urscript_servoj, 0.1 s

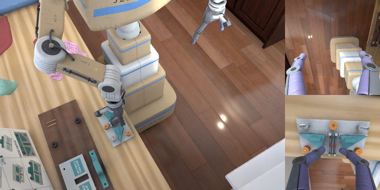R joints 89 31 -112 87 -66 -2 -34, 413 -272 760, 0 -1 -100, -100 -1 0, 33, tips 0 -26 146, 0 24 147. L joints 128 25 -115 115 -69 26 -93, 357 200 972, 0 0 -100, 0 -100 0, 126, tips 0 75 146, 0 -74 147. Torso joints 460. Base. Camera 885 -406 1778, -44 24 -86, 50 87 -1
servoj([1.5507, 0.5372, -1.9592, 1.5231, -1.1602, -0.0338, -0.5865]) # right
rq_move(188) # right
set_thumb([0.000, -0.026, 0.146]) # right
set_index([0.000, 0.024, 0.147]) # right
servoj([2.2308, 0.4386, -2.0083, 2.0009, -1.1974, 0.4485, -1.6188]) # left
rq_move(0) # left
set_thumb([0.000, 0.075, 0.146]) # left
set_index([0.000, -0.074, 0.147]) # left
set_torso([0.460])
set_base([0.000, 0.000, 0.0000])

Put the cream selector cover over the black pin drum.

servoj([1.5616, 0.5455, -1.9474, 1.5357, -1.1784, -0.0286, -0.5475]) # right
rq_move(65) # right
set_thumb([0.000, -0.058, 0.146]) # right
set_index([0.000, 0.059, 0.147]) # right
set_base([0.000, 0.000, 0.0001])
